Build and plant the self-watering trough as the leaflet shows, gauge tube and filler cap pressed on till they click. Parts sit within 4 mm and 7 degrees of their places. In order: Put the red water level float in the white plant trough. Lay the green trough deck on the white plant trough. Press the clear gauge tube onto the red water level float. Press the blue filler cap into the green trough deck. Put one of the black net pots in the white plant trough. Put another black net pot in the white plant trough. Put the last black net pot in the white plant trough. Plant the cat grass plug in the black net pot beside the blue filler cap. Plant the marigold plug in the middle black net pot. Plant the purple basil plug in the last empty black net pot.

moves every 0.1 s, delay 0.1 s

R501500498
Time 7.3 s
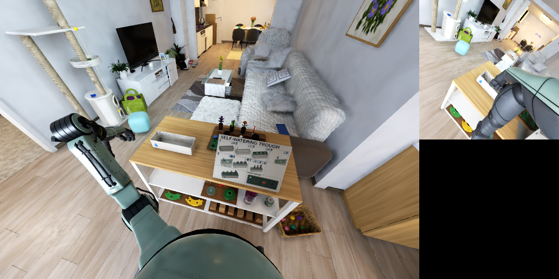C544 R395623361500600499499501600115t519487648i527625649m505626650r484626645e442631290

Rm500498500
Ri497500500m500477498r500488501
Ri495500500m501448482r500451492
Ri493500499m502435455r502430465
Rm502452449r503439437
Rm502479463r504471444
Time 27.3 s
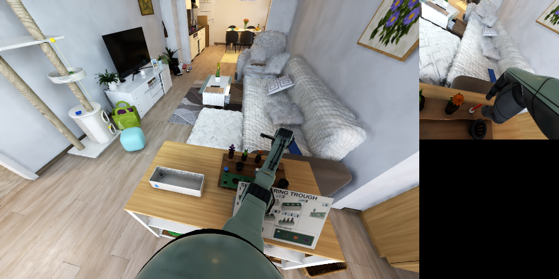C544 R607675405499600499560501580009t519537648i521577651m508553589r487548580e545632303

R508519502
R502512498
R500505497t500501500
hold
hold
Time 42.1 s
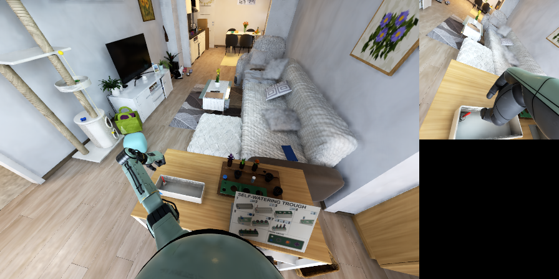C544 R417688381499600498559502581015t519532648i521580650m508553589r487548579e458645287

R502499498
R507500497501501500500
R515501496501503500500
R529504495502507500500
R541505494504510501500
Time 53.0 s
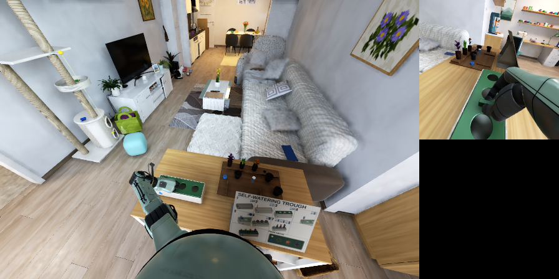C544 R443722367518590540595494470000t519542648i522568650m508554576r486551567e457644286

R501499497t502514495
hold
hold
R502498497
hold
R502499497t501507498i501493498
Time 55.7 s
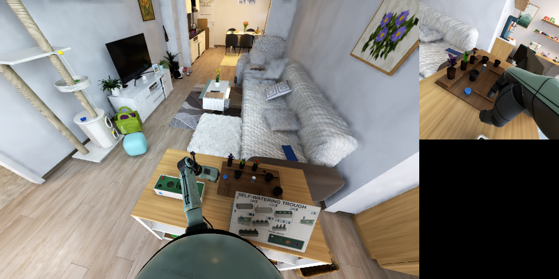C544 R508709376509597522599494487023t519527649i520586650m508552589r486548580e492661275

R553499506496497500500
R552499506496497500500
R552501506496497500500
R552504507497497500500
R552506507497496500500
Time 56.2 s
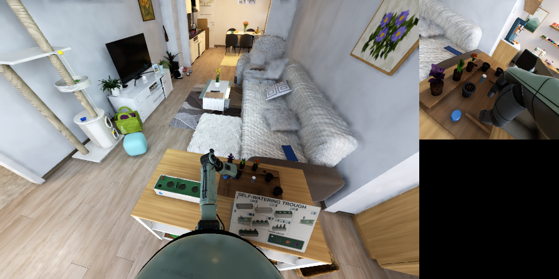C544 R537708380506599514600494493023t519527649i520586650m508552589r486548580e502660279

R551509506496496500500
R551511507496497500500
R551512506496497500500
R549513506496497500500
R545513505497497500500
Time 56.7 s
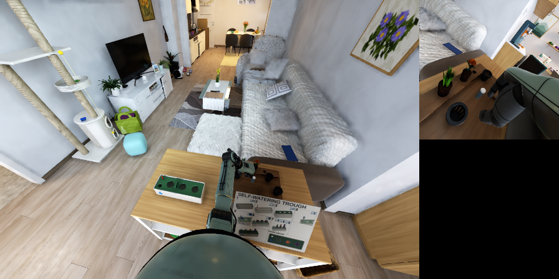C544 R565714384504600505600495501023t519527649i520586650m508552589r486548580e513654288

R538512504497497500500
R524511501
R511508499500499499500
R503504498
R500500498
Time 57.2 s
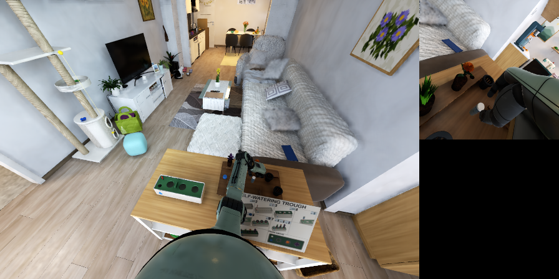C544 R583721386504600500600496506023t519527649i520586650m508552589r486548580e522647296

R499499498500500500500
hold
R499501498
R499507498
R499513498
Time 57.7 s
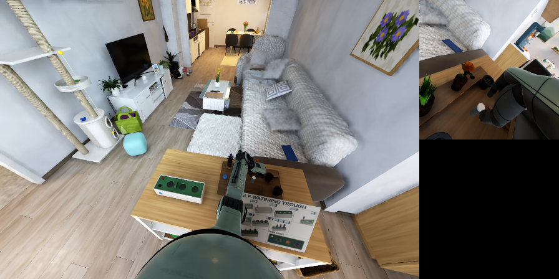C544 R583721386504600500600496506023t519527649i520586650m508552589r486548580e522647296

R499518497
R499520497
R499516496
R499509495
hold
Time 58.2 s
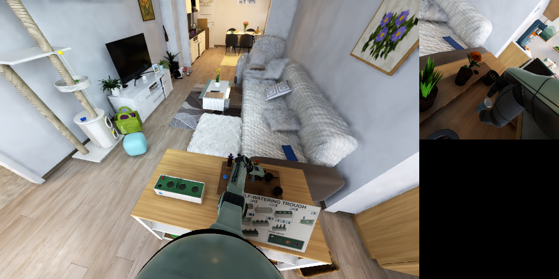C544 R582731386504600500600496506023t519527649i520586650m508552589r486548580e524644300

hold
R499498495t500501500
Rt500505500i500497500
Rt500506500i500496500
Rt500506500
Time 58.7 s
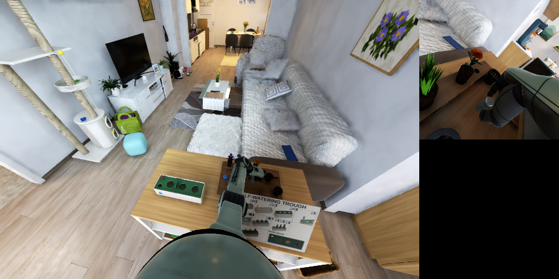C544 R582732386504600500600496506020t519529649i520584650m508552589r486548580e524644300

Rt500505500i500496500
Rt500505500i500496500
Rt500504500i501496500
Rt500505500i501496500
Rt500505500i501496500
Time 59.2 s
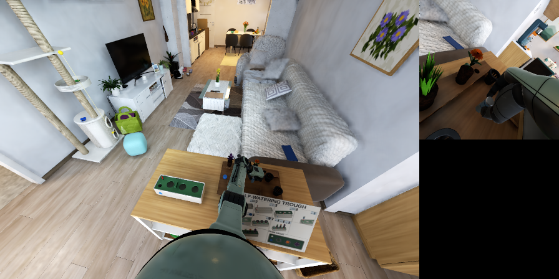C544 R582732386504600500600496506009t520537649i521579650m508552589r486548580e524644300

Rt500502500i500496500
Rt501508497i501493498m500500499r500500499
R499497495t501516494i502484495m500500497r500500496
R499492496t502524491i503478492m500500496
R499486497m500500496r500500496
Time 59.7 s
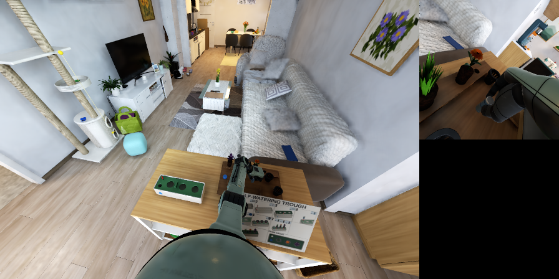C544 R582732386504600500600496506005t520540648i521576650m508552587r486548577e523644300

R495481496500498500500i504478492m500500496r500500497
R490480494500497500500m500500496r500500497
R488480493500496500500m500500496r500501497
R483480493500496500500m500500496r500501497
R473482491500495500500
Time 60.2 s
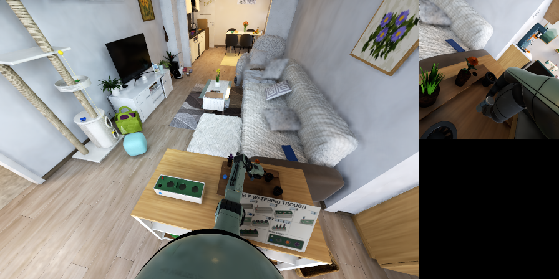C544 R578721385504600500599496510005t519540648i521576650m508552581r486549572e519652291

R465484489500494500500m500500496r500501497
R458486488500493500500
R451489488499492501500
R448492489499492501500t503523492m500502499r500501498
R448494491499493500500
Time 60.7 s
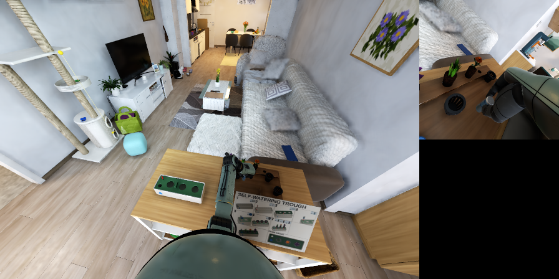C544 R559713380504600501598496522005t519540648i521576650m509552576r486550569e510659280

R447496492500493501500
R446497494500492501500
R446497495499492501500
R446497496499492501500
R447497497500492501500
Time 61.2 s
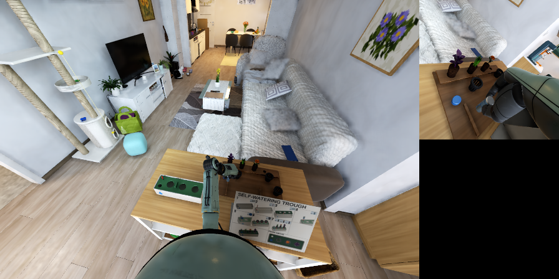C544 R530710376504600502593496535006t519540648i521576650m509554576r486551567e501663271

R447496498500492500500
R446496499499492500500
R446495499499492501500
R446494500500493501500
R446493501500493501500
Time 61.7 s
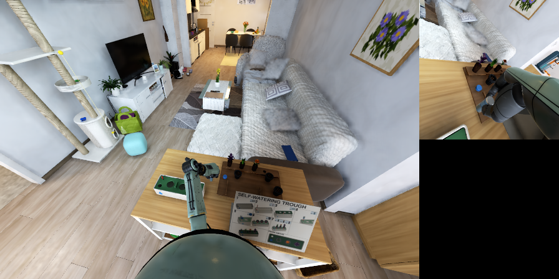C544 R498707375504600502586495550006t519540648i521576650m509554576r486551567e492663269

R447492502500492501500
R447492501500492501500
R447492501500492501500
R448491502499492501500
R448490502499492501500
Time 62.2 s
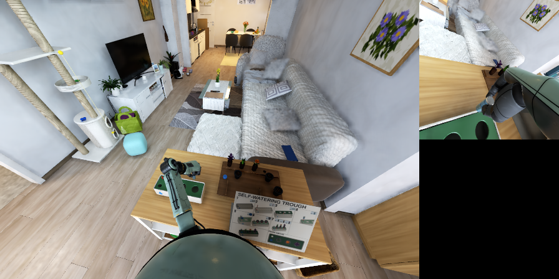C544 R468703377504600502578496562006t519540648i521576650m509554576r486551567e482660274

R448490502500492501500
R448492502500492500500t504523492r500501500
R448493503500492500500
R448496503500493501500
R448498503500493501500
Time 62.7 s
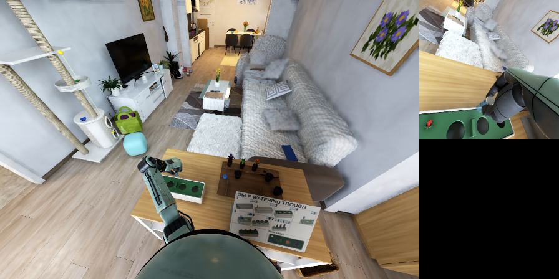C544 R442698379504600502569496572006t520540648i521576650m509554576r486552567e471655279

R452502503500493501500
R457506503501493501500
R471508502501495501500
R485509500500497501500
R495506499500498501500
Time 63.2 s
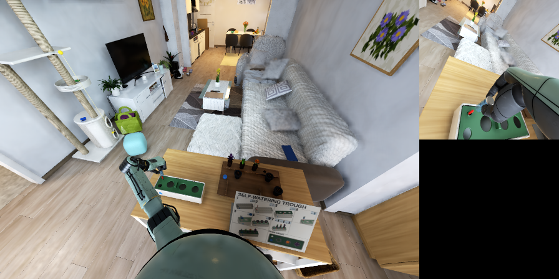C544 R418700381503600503560496580006t520540648i521576649m509554576r486552567e459646284

hold
hold
hold
R501505497501500499500
R501510496502500499500
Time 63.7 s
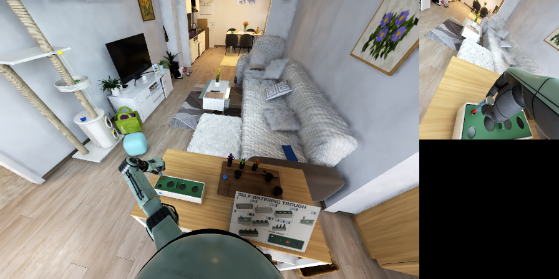C544 R416702381503600503559496581006t520540648i521576649m509554576r486552567e458646284

R501516496502500499500
R501520498
R500518498
R500512498
R501505498
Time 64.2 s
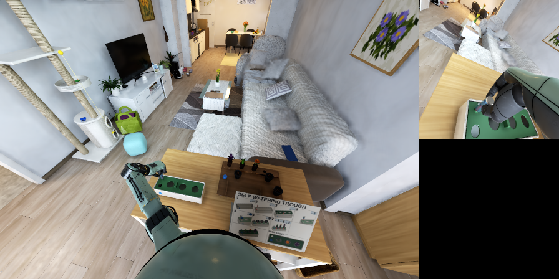C544 R416711380504600505559494581006t520540648i521576649m509554576r486552567e458646284

R501501498
hold
hold
hold
R501501499
R501504498
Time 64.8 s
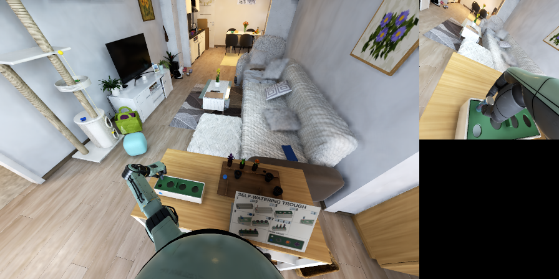C544 R416712380504600505559494581006t520540648i521576649m509554576r486552567e458646284

R501506498
R501508498499500500500
R500508498
R501510497
R502512497
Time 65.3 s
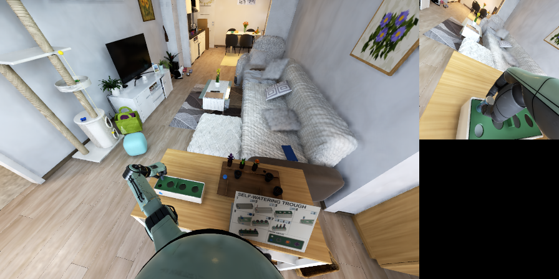C544 R416715381504600504559494581006t520540648i521576649m509554576r486552567e457645285

hold
hold
R502505498
R502501497
R501497498
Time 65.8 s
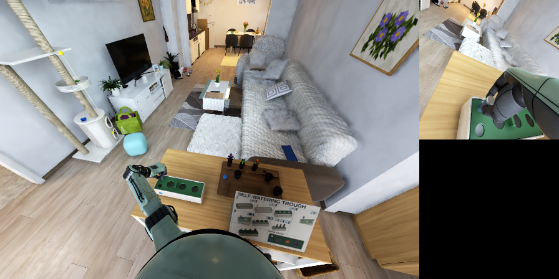C544 R416715381504600504559494581006t520540648i521576649m509554576r486552567e457645285

R501494498
R501493498
hold
hold
hold
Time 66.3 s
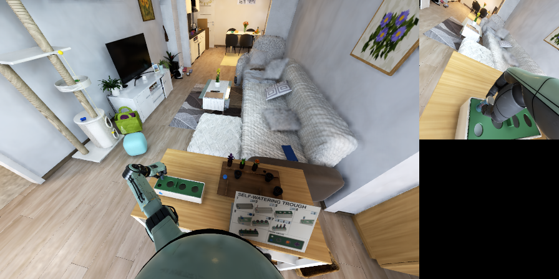C544 R416713380504600504559495581006t520540648i521576649m509554576r486552567e458646284

R500503499t502517495i502484495
R500505498t501506499i501494499
Rt500499500i500501500
R501500498
hold
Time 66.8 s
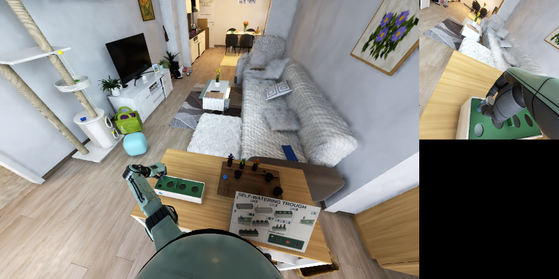C544 R416714380504600504559495581008t520538649i521577650m509554576r486552567e458646284

R501499498t500500499i500501500
R501493498t500498500i499503500
R501486498t500491500i499508500m500499504r500499503
R503480498t500486500i499511500m500498508r500497507
R507478499500501500500t500488500i499509500m500498509r500497508
R519481502500503500500m499499508r500498508
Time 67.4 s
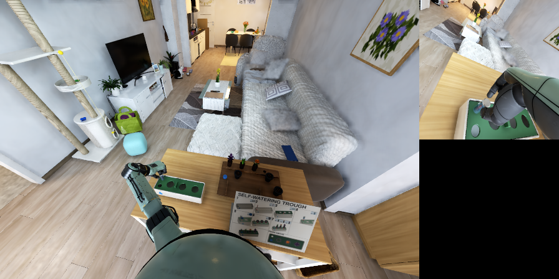C544 R417709380504600504559495581020t520530649i520585650m509553580r486550570e458647283

R533486505500504500500i499500500m499500506r500499505
R544489506500505500500i500499500r500500504
R550490507500506500500
R552493507500507499500
R553495508500507499500
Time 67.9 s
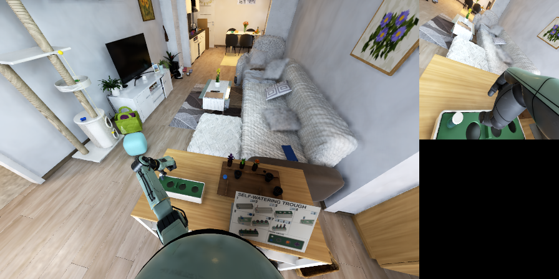C544 R438700384503600504566495575028t520523648i520589650m508552589r486548579e470653282

R553499508500506500500m500500501
R553503506500506500500
R553504506500506499500
R553504505500506499500
R552503505501506500500
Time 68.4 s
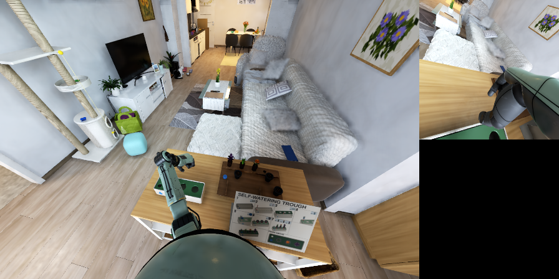C544 R468701389504600503575496566028t520523648i520589650m508552589r486549580e482656282

R552503505500507500500
R553502505500507499500
R553501505501506499500
R553504503500506499500
R552507502500506500500
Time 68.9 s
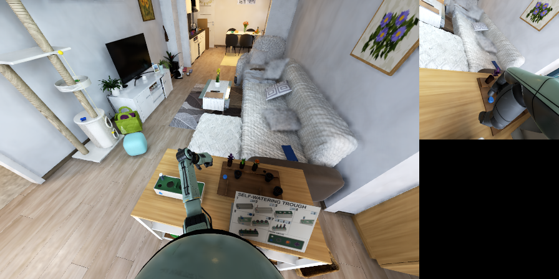C544 R494702392504600502582496558028t520523648i520589650m508552589r486549580e490657283

R552511502501506500500
R551515502501506499500
R546517501500506499500
R540518501500506500500
R527515500501504500500
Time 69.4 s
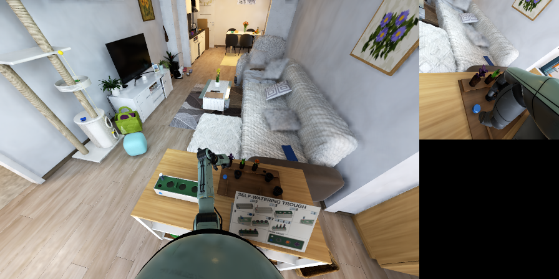C544 R525710394503600501588497547028t520523648i520589650m508552589r486549580e501656286

R514511499501502499500
R504507498
hold
hold
hold
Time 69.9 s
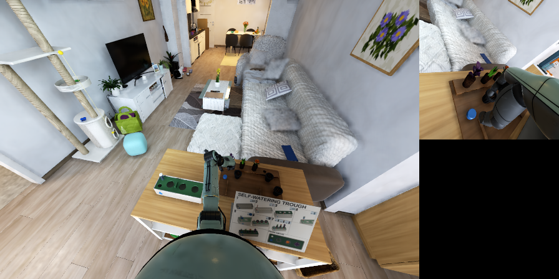C544 R531714395504600502590496544028t520523648i520589650m508552589r486549580e502656286

hold
R500505499e500496516
R500513499e500504516
R500520498e500510516
R500524498e500511516
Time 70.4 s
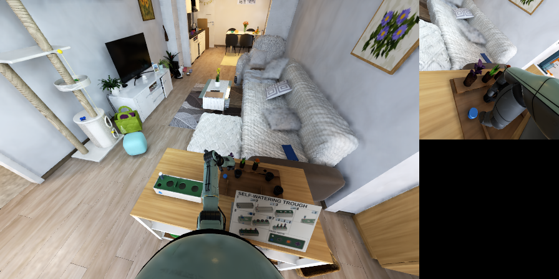C544 R531714395504600502590496544028t520523648i520589650m508552589r486549580e502656286

R500523499e500510516
R500520499e500510516
R500517498e500511515
R500512498e500511514
hold
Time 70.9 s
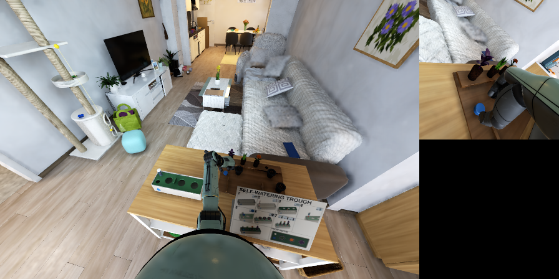C544 R530714395504600502590496544028t520523648i520589650m508552589r486549580e502656287

hold
R500500498
hold
hold
R500506498
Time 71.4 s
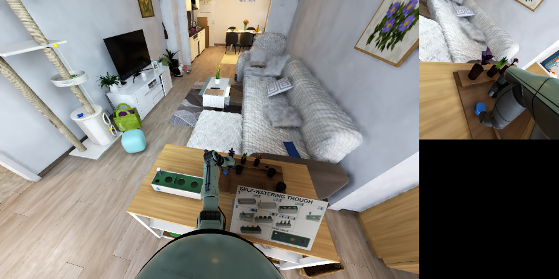C544 R530714395504600502589496544028t520523648i520589650m508552589r486549580e502656287

R500511498500501500500
R501515498
R500517498
R500515498
R500510499
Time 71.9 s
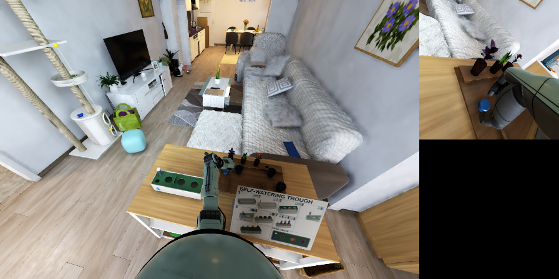C544 R531721395504600501590496544028t520523648i520589650m508552589r486549580e502656287

hold
R500501498
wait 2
R500499499t500501500
R499499499t500504500i500496500
hold
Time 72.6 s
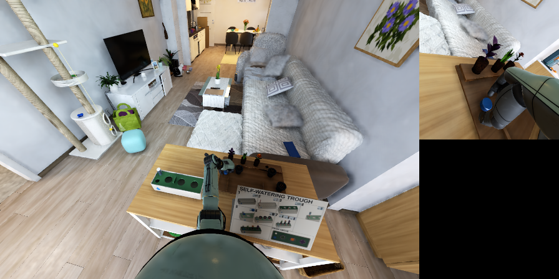C544 R531723395504600502590496544028t520524648i520589650m508552589r486549580e502656287

Rt500504500i500496500
Rt500503500i500496500
Rt500503500i500496500
Rt500503500i500496500
Rt500503500i500496500
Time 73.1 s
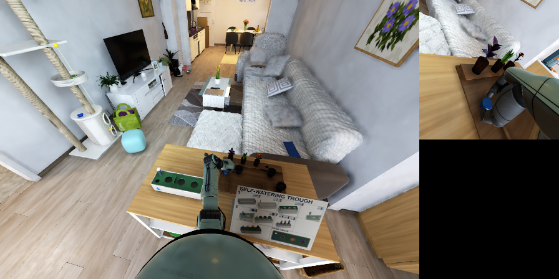C544 R530723395504600502590496544018t520530648i520582650m508552589r486549580e502656287

Rt499503500i500496500
Rt499504500i500496500
Ri500495500
R500499498t501503499i501496499
R500494498t502512497i502487497m500500497r500500497
R498487498t502521494i503480493m500500496r500500496
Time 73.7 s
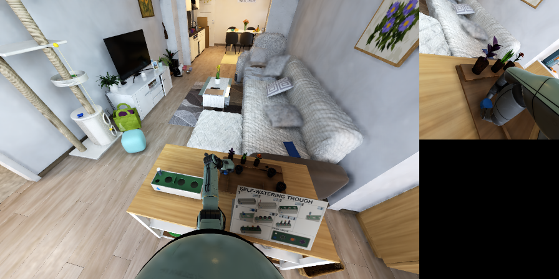C544 R530722395504600502590496544014t519532649i521579650m508552589r486549580e502656287

R488479496t502523493i503478493
R476475493t502524493i503477493m500500496r500500497
R464476491500499500500t503524493i504478493m500500496r500500497
R455478489m500500496r500500497
R451481489499499500500m500500496r500501497
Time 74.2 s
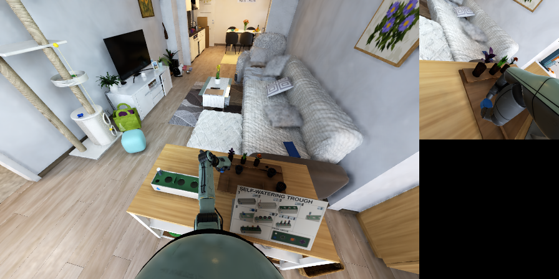C544 R521711393504600502590496544012t519534648i521577650m508552584r486549574e498657284

R451484488m500500496r500501497
R450487488
R449489488m500500497r500501497
R448489488499499501500
R448490488t504523493m500501498r500501498
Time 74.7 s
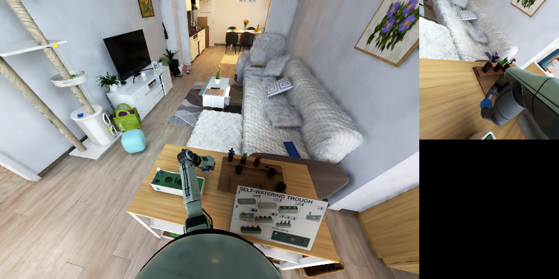C544 R491702386504600502589496545012t519534648i522578650m508552578r486550570e487658282

R448491487500499500500
R448491487500499500500m500502499r500501499
R448491488
R449491488
R449491488499499501500
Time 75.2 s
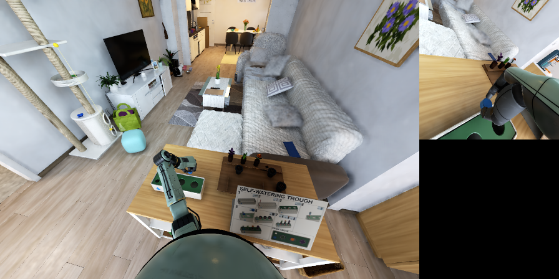C544 R462697380504600502589495546013t519534648i522578650m508554576r486551568e475654283

R449492488
R449493488
R449496487500499500500
R449502487
R450508488500499501500
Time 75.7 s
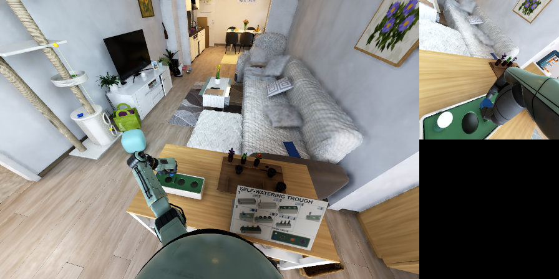C544 R434693373504600502588495547013t519534648i522578650m508554576r486551568e460647285

R456513489t505523493
R464517490
R477516493500499501500
R489513496
R497507498
